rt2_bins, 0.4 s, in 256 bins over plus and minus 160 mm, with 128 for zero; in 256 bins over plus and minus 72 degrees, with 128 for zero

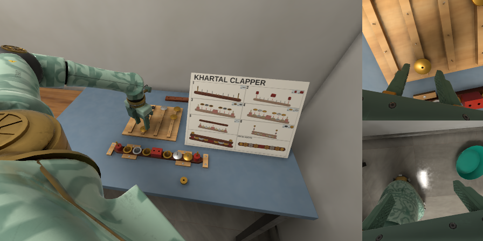R 47 -493 764, -1 0 -100, -72 -69 1, 110. L 360 517 873, 0 1 -100, 11 -99 -1, 47. Base. Head 43 46. Camera 116 55 1400, 51 48 -72, 68 -73 0

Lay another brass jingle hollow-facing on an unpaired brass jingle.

0 128 128 128 128 128 128 0 128 128 111 128 128 128 145 128 128 128 128 128
